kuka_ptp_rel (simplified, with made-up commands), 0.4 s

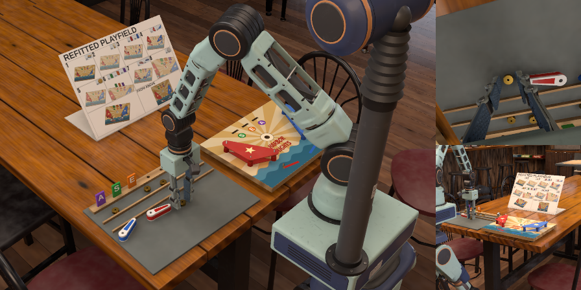R joints -24 42 -12 114 18 26 -1, 459 112 34, 0 0 -100, 0 100 0, 32. Torso joints 365. Base. Camera -446 907 1154, 55 -57 -61, -72 -69 0

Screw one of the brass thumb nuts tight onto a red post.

GRIP(15.5)
